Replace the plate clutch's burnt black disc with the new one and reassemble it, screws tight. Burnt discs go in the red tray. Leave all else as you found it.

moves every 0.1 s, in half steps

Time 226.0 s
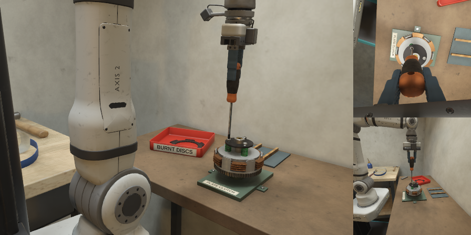C516 R537527440499600501545500589031e474469372

R499506498500624500500
R499506498500632500500
R498506496501632502500
R497506499501632502500
R496506502498632501500
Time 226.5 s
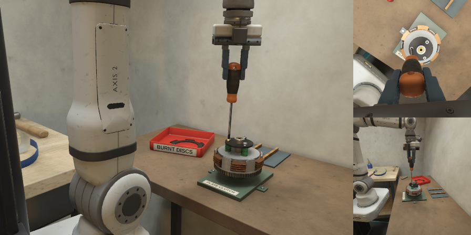C516 R536527439501600502600500491031e473469371

R496506502498632501500
R496506502501632502500
R497506499501632502500
R496506502501630502500
R497506504501630502500
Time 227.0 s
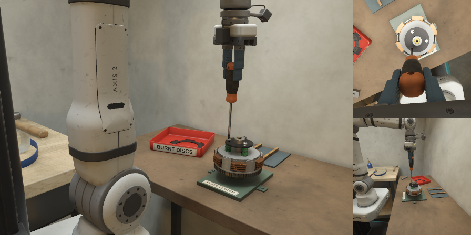C516 R536527439502600500537499407031e473469370

R497506504501632502500
R498506505501632502500
R498506505501632502500
R500506504501632502500
R500506504501632502500
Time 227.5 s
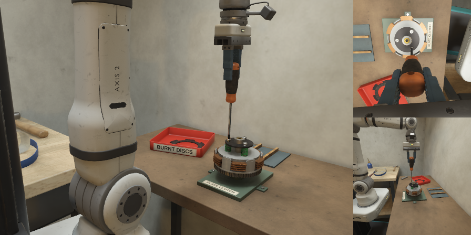C516 R536527440502600498433500426031e474469371

R502506504501632502500
R502506504500632500500
R502506504500632500500
R503506501500632500500
R503506501502624499500
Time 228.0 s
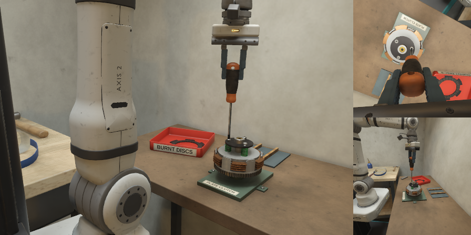C516 R536527441499600497404500527031e475469373

R503506501502582499500
R501506502500536500500
hold
hold
hold
R500498500
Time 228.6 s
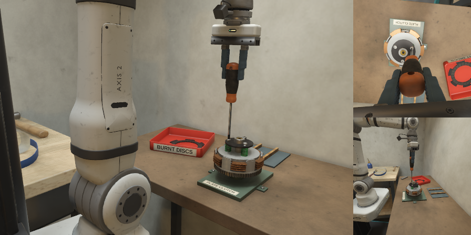C516 R536527441499600498414500550031e475469373

R500490500502494499500
R498488501502452499500
R496492500502406499500
R497498499500378500500
R497500499500372500500
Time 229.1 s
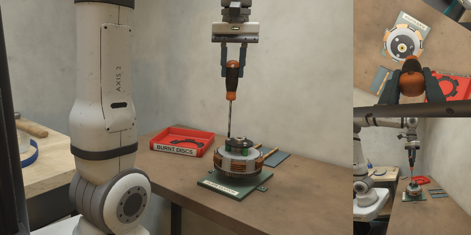C516 R536526441501600498400501501031e474469372

R498500496500370500500
R498500496500370500500
R498500496500370500500
R499498498500370500500
R501498497500370500500
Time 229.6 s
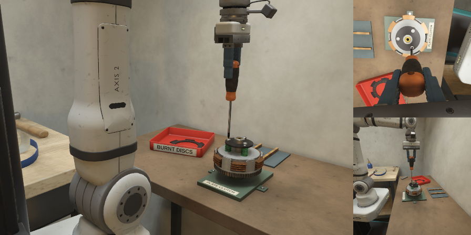C516 R535526440502600499456500410031e473469371

R501498497500372500500
R503500496500372500500
R501500497500370500500
R501500497500370500500
R502498499500370500500
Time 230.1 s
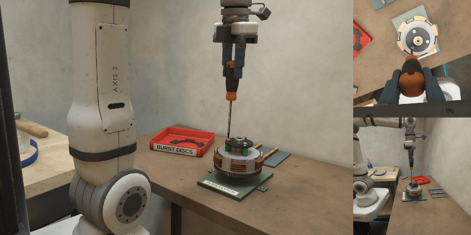C516 R536526440502600501551500414031e473469370

R504498498500372500500
R504500500500370500500
R504500500502370499500
R503500501502370499500
R503498501502372499500
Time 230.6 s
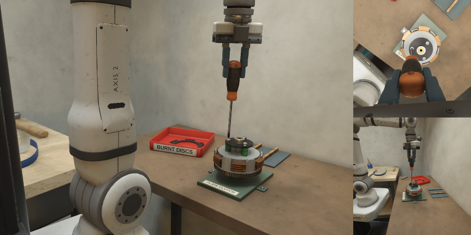C516 R537526439500600502600500508031e473469371

R502500504500370500500
R502500504500370500500
R499502503500378500500
R498508501502420499500
R500514500502474499500
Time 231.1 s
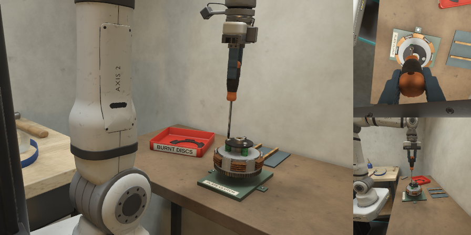C516 R537526440498600500541501591031e475469372

R499512498500544500500
R499508498500596500500
R499506498500624500500
R499506498501630502500
R499506498499632503500
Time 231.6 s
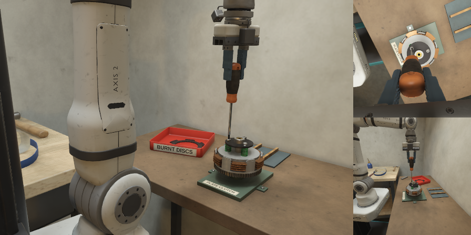C516 R537527439500600502584499555031e473469371

R497506499499632503500
R496506500500632500500
R496506500500630500500
R496506502501630502500
R499506503501632502500
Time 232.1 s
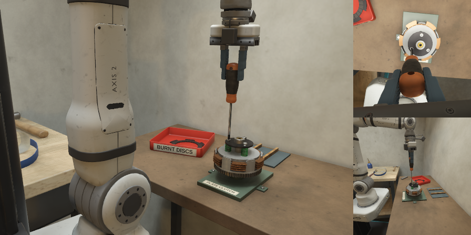C516 R536527439502600501580499440031e472469370

R497506504501632502500
R497506504501632502500
R497506504501632502500
R497506504501632502500
R500506504501632502500
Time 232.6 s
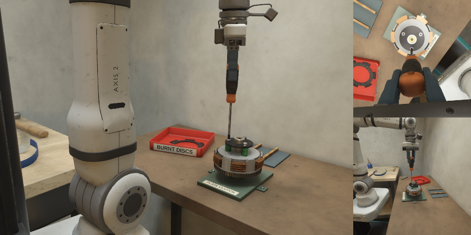C516 R535527440503600499482499402031e473469371

R500506504501632502500
R502506504501632502500
R502506504501632502500
R502506504501632502500
R502506504500632500500
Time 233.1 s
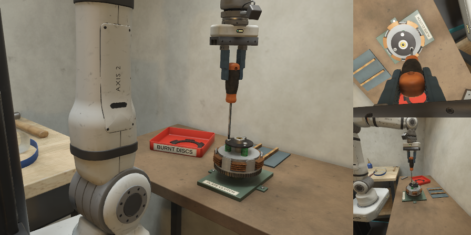C516 R536527440501600498407500462031e474469372

R502506504500630500500
R503504501500622500500
R503498501503582501500
R500490500503530501500
R498488501502460499500
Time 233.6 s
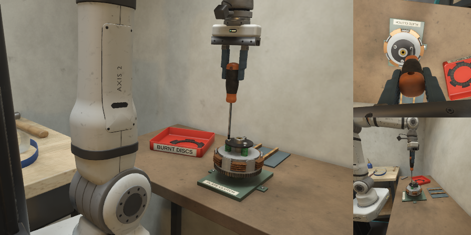C516 R536527441499600498413500549031e475469373

R496492502502406499500
R497498499500378500500
R496500497500372500500
R498500496500370500500
R498500496500370500500
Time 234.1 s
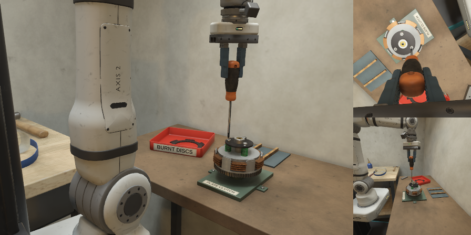C516 R536526441501600498410500457031e474469372

R499500498500372500500
R501500497500372500500
R500498496500370500500
R500498496500370500500
R501498497500370500500
